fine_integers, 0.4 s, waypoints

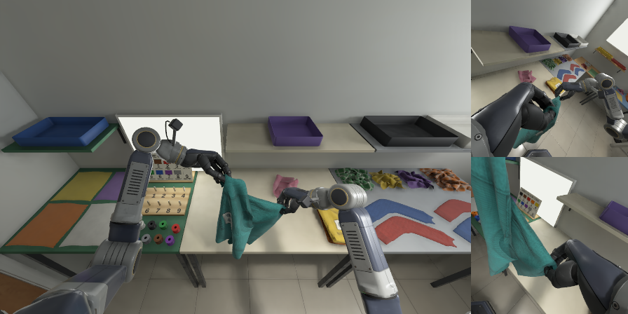R 469 -170 1109, -11 30 -95, 93 37 0, 0, tips 17 47 121, 21 59 126, 4 56 124, -13 53 122, -28 54 109. L 469 34 1281, -57 -65 -51, -81 54 22, 0, tips 16 -47 121, 21 -61 126, 4 -59 124, -12 -54 122, -28 -57 109. Base. Head 0 40. Camera 119 0 1662, 77 0 -64, 0 -100 0
46904,-16972,110867,-16098,-23651,-2699,0,1676,4694,12082,2102,5923,12579,381,5558,12385,-1268,5280,12205,-2790,5418,10936,46869,3371,128140,11128,-18079,3580,0,1564,-4704,12115,2061,-6064,12597,422,-5883,12391,-1244,-5449,12182,-2762,-5656,10923,0,0,0,17,6968

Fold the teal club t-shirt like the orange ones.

46224,-16556,112398,-17744,-23243,-2275,0,1865,6360,11257,1998,4245,11931,428,5178,12190,-1269,5319,12207,-2790,5412,10937,46199,5849,127248,12715,-16023,3567,0,1838,-6444,11238,1971,-4345,11962,450,-5415,12196,-1246,-5530,12184,-2756,-5652,10925,-3,-9,-1,17,6977
